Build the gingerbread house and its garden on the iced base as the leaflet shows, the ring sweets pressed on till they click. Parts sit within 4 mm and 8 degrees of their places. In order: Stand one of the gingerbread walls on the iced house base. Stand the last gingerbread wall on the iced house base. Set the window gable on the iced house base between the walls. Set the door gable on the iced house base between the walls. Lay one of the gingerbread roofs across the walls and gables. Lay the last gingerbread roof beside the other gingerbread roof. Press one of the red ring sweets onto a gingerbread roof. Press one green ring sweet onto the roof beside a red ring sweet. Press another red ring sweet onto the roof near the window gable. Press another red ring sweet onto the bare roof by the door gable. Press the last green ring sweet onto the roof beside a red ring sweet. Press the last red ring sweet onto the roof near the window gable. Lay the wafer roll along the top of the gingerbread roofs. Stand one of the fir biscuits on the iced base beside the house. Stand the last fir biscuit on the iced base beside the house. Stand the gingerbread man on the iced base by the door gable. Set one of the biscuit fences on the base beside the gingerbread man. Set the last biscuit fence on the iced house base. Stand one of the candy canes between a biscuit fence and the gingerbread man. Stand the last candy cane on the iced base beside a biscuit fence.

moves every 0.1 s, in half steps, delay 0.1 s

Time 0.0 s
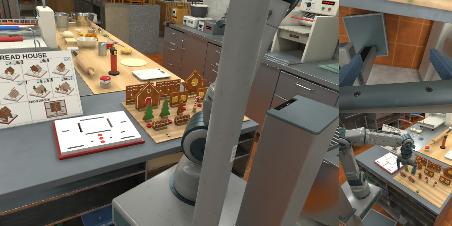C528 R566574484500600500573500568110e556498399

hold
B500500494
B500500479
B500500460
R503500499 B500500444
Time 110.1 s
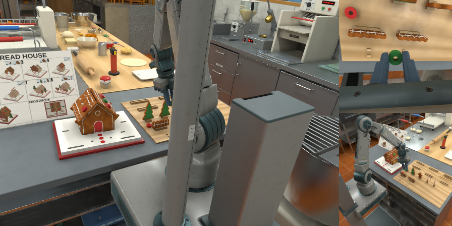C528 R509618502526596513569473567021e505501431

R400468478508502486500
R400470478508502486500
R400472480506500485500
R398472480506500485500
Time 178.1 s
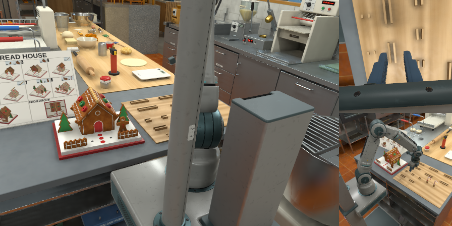C528 R527618518479597488451500587026e527509457

R567514585496500505500
R566514585496498505500
R564518584499498504500
R560518581499500504500
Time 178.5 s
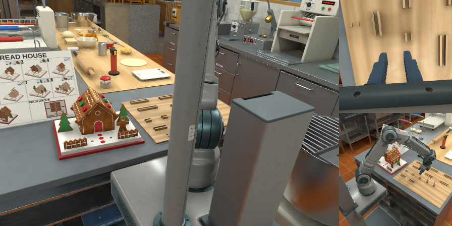C528 R541621536475596485450501587026e535521473

R546518567
R531518546e514542537
R514510523502500501500e503522519
hold
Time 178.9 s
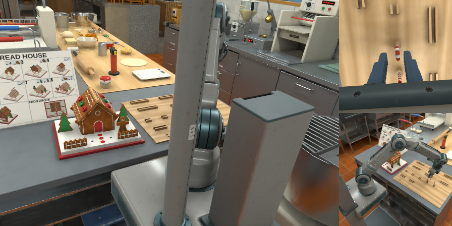C528 R550625548474595484451501587026e539531482

R499500502
hold
R500502500
R499512498
R495528495
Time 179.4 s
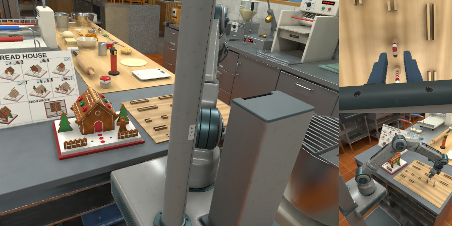C528 R550625548474595485451500587026e539531482

R491540493
R488544492
R489536495
R493526496
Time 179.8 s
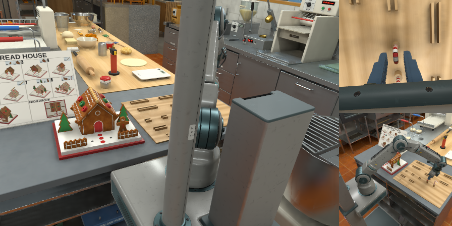C528 R548633547474595485451500587026e538533484

R497514497
hold
hold
R500500500500500500474
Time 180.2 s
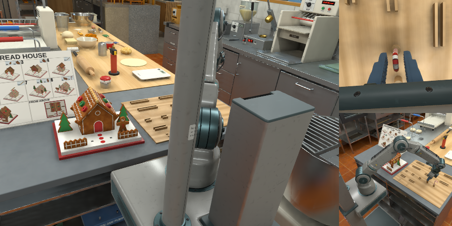C528 R547636547474595485450500587026e538534484

hold
hold
hold
R500498500
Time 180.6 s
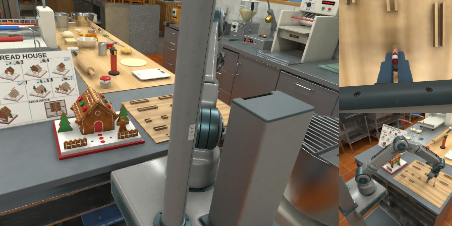C528 R547636547474595485450500587007e538534484

R500480500
R500456500
R493446494
R485448486
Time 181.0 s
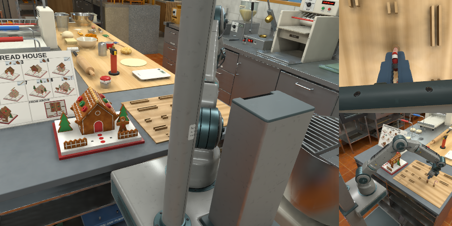C528 R547629546474595485451500587007e538530481

R463462463
R440472440
R423480425500502500500e457440440
R420484422
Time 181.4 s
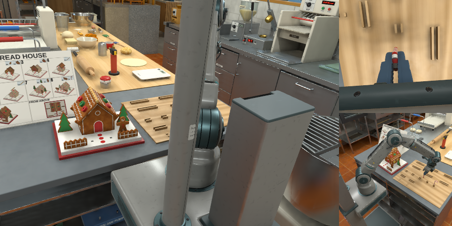C528 R536622535474595486451499587007e532519471

R421488420499502498500
R421488420
R421488420
R420488422500502500500
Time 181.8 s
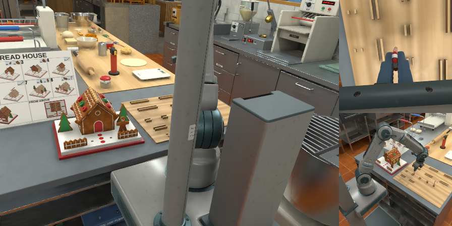C528 R519620519475596486452500588007e525509458

R420488422
R420488422
R420488422500502500500
R418490423
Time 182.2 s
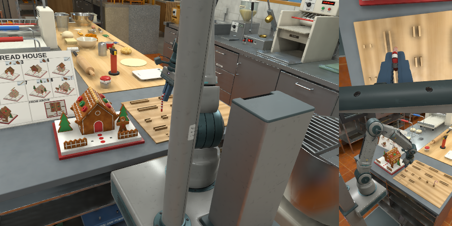C528 R502617502475596487453500589007e522503444

R418490423
R415492424
R415496426498502499500
R414498428
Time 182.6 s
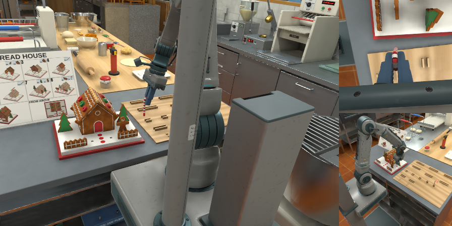C528 R484616487475596487454500589007e519499433

R414504430500502500500
R413512432
R420532438500502500500
R429550449
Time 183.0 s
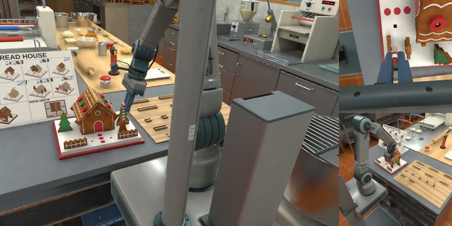C528 R466619472476596488456500590007e515499430

R453554468
R479546488
R496530499
R500512500
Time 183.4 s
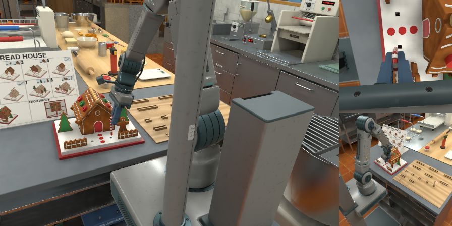C528 R460629468475596488456500590007e509502436

hold
hold
hold
R499502504
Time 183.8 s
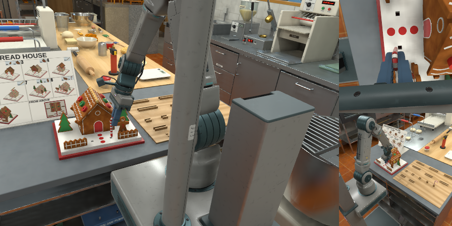C528 R460629468475596488456500590007e509502436

R496504507501500498500
R495506509
R495506509503500497500
R498508506
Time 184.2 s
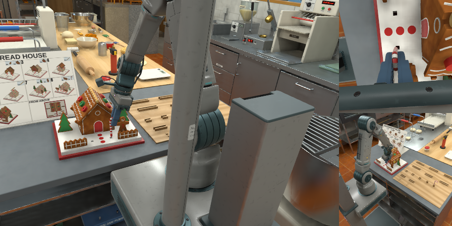C528 R459630470477597488456500590007e507503438

R499510502
R500512500e490504506
R500510500e488504505
R500512500e492504506
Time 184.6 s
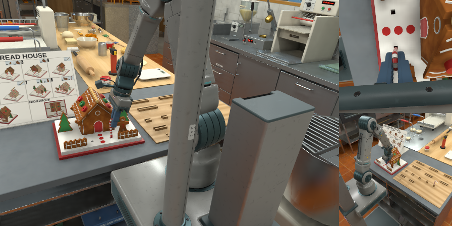C528 R459632470477597489456500590007e506503438

R500516500
R501500502
hold
R500500500
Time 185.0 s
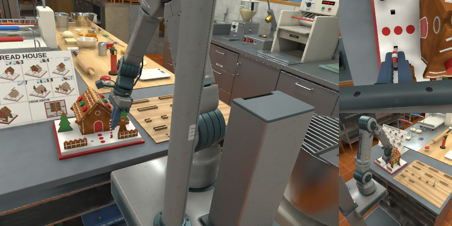C528 R459632470477597489456500590007e506503438

hold
hold
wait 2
R501502498
R500506500
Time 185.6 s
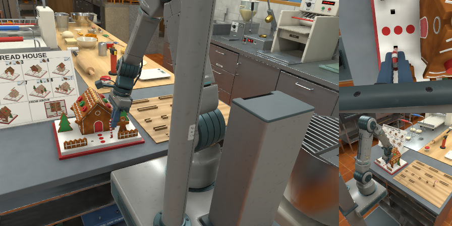C528 R459632470477597489456500590007e506503438

hold
R500506500498500499500
hold
hold
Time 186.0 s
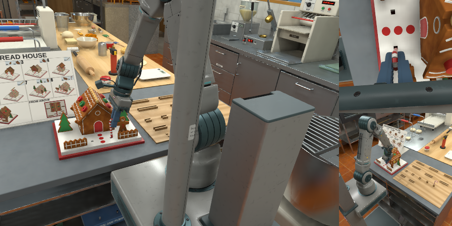C528 R459632470477597489456500590007e506503439

R501506498
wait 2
R498506499
R500506500
R504504501
hold
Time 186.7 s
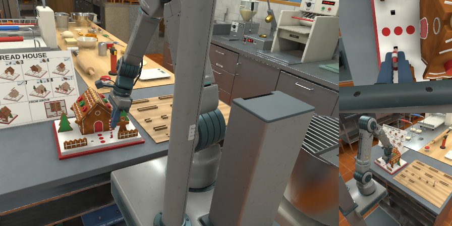C528 R458632470477597488456500590007e506503439

R504506501
R504506499
R503506497
R502506494
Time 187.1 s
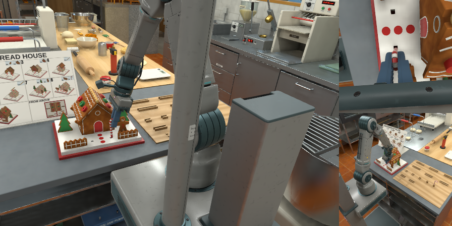C528 R459632470476596489456500590007e506503439

hold
hold
R497506495
hold
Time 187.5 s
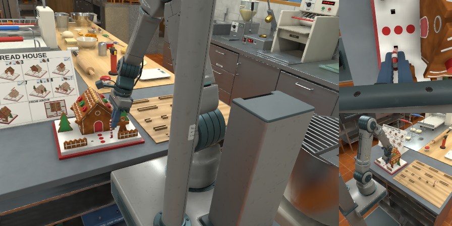C528 R459632470476597489456499590007e506503438

R497506495
R497506497
R496506499
hold
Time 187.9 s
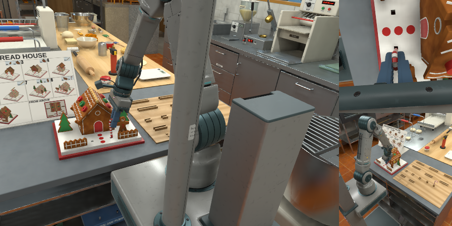C528 R458632470477597489456500590007e506503438

R498504501
R499506504
R501506504
R503506505
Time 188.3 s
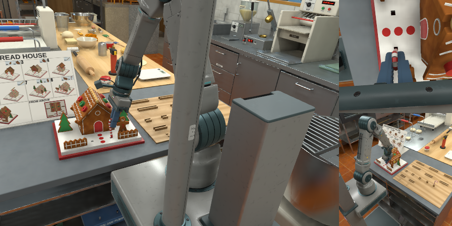C528 R458632470477597488456501590007e505504439

R502506507
R504506507
R507506506
R509506507
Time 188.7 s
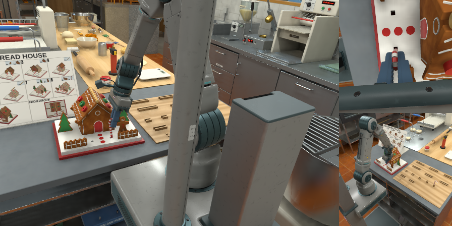C528 R458632470476596487455501590007e506504439

R509506505
R506506500
R503506497
R502506494
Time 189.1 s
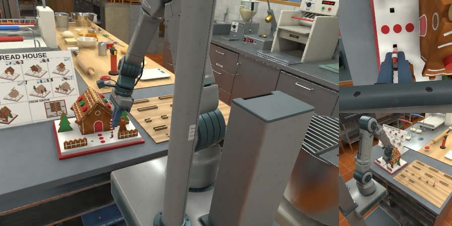C528 R459632471476596489456500590007e507503439

R500506492
R500506492
R500506492
R498506493
